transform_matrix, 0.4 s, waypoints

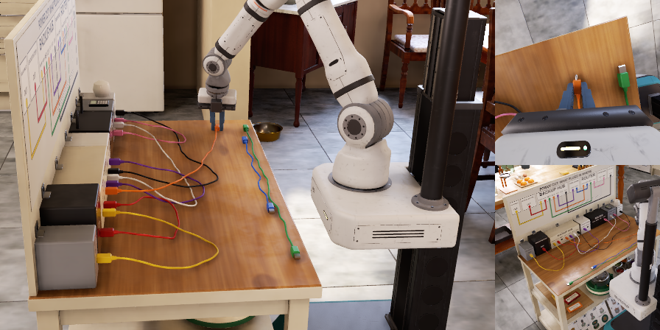R 407 -390 774, -3 -26 -97, -99 15 -1, 14. Base. Camera 555 1654 1471, -11 -92 -37, -99 11 3
matrix: -0.147 -0.989 -0.033 0.407 -0.954 0.150 -0.259 -0.390 0.261 -0.007 -0.965 0.774; gripper: 0.014
base: 0.000 0.000 0.000

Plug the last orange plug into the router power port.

matrix: -0.097 -0.995 -0.020 0.413 -0.961 0.099 -0.260 -0.383 0.260 -0.006 -0.965 0.791; gripper: 0.000
